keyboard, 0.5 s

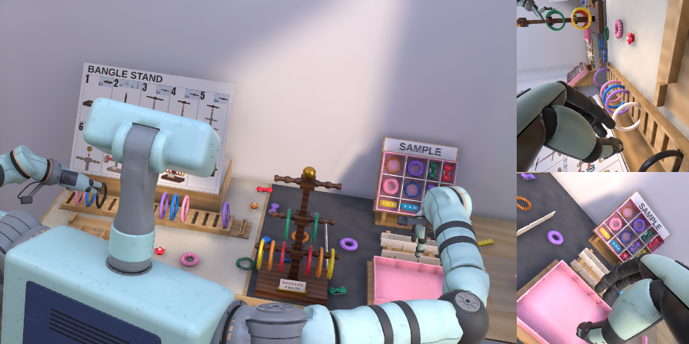R 431 867 1117, 0 100 0, 14 0 99, 38, tips 12 14 104, 18 65 106, 3 65 105. L -341 957 1366, 27 68 68, -96 12 26, 12, tips 13 -27 105, 18 -52 106, 3 -51 106. Base. Camera 1801, 5 53 84, 100 -9 0

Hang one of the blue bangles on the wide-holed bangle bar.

L> a33 f25 w39 k1 q1 j1
